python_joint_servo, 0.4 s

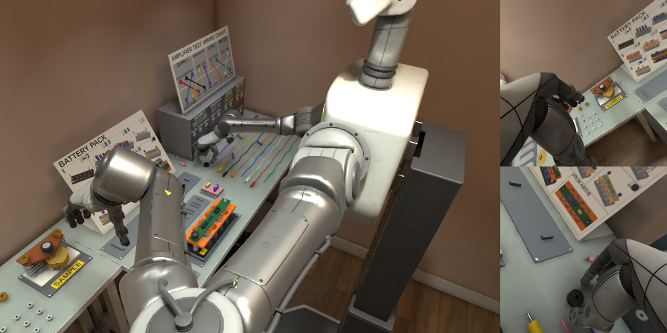R joints 27 29 -25 64 51 -45 -22, 693 -331 26, 0 -1 -100, 86 50 0, 23, tips 14 24 134, 17 78 135, 6 47 80, -11 43 71. L joints -16 97 6 144 53 -58 64, 464 401 423, 0 0 -100, -100 0 0, 104, tips 9 10 133, 25 -112 135, 7 -113 135, -11 -113 131. Torso joints 929. Base. Camera -19 739 1013, 33 -71 -62, -89 -46 5
right.servo_j([0.465, 0.512, -0.440, 1.125, 0.888, -0.789, -0.385])
right.gripper.move(0.023)
right.move_thumb(0.014, 0.024, 0.134)
right.move_index(0.017, 0.078, 0.135)
right.move_middle(0.006, 0.047, 0.080)
right.move_ring(-0.011, 0.043, 0.071)
left.servo_j([-0.278, 1.701, 0.111, 2.516, 0.933, -1.010, 1.120])
left.gripper.move(0.104)
left.move_thumb(0.009, 0.010, 0.133)
left.move_index(0.025, -0.112, 0.135)
left.move_middle(0.007, -0.113, 0.135)
left.move_ring(-0.011, -0.113, 0.131)
torso.move(0.929)
base.move(0.000, 0.000, 0.000)

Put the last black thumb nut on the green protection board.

right.servo_j([0.471, 0.498, -0.447, 1.079, 0.900, -0.760, -0.414])
right.move_thumb(0.014, 0.023, 0.134)
right.move_middle(0.006, 0.047, 0.079)
